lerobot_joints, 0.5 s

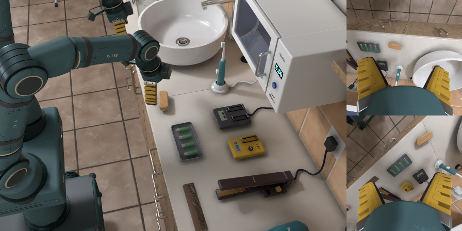R joints -36 24 -16 97 -10 54 54, 542 -29 278, 18 14 -97, 46 86 21, 87. L joints -2 3 0 109 -17 59 1, 478 244 303, 19 -10 -98, 11 99 -8, 87. Torso joints 95. Camera 407 -883 1113, 14 65 -75, 97 -23 -2
{"right_j1.pos": -36.3, "right_j2.pos": 24.1, "right_j3.pos": -16.4, "right_j4.pos": 97.1, "right_j5.pos": -9.8, "right_j6.pos": 54.4, "right_j7.pos": 53.6, "right_grip.pos": 100, "left_j1.pos": -2.0, "left_j2.pos": 2.6, "left_j3.pos": -0.4, "left_j4.pos": 108.6, "left_j5.pos": -16.7, "left_j6.pos": 58.9, "left_j7.pos": 1.3, "left_grip.pos": 100, "t1.pos": 95.2}

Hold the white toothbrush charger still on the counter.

{"right_j1.pos": -34.3, "right_j2.pos": 33.5, "right_j3.pos": -18.3, "right_j4.pos": 99.1, "right_j5.pos": 4.7, "right_j6.pos": 25.0, "right_j7.pos": 78.7, "right_grip.pos": 87, "left_j1.pos": 4.0, "left_j2.pos": 13.3, "left_j3.pos": -0.3, "left_j4.pos": 102.4, "left_j5.pos": -6.4, "left_j6.pos": 39.3, "left_j7.pos": -17.2, "left_grip.pos": 78, "t1.pos": 95.2}
